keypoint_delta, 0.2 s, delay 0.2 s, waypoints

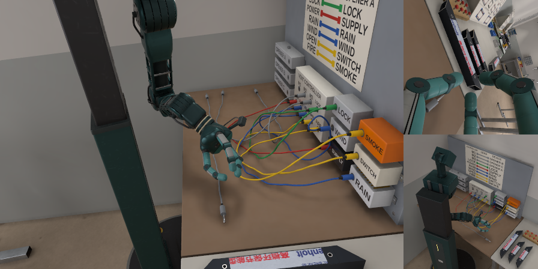R 23 477 582, 29 33 -90, -73 -53 -43, 27, tips 0 -21 152, 19 11 152, -19 11 152. Base. Camera 605, -6 52 85, 99 11 0

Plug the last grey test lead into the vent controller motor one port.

R476538536472530506464538510t500500500i501500500m501500500 B500500500
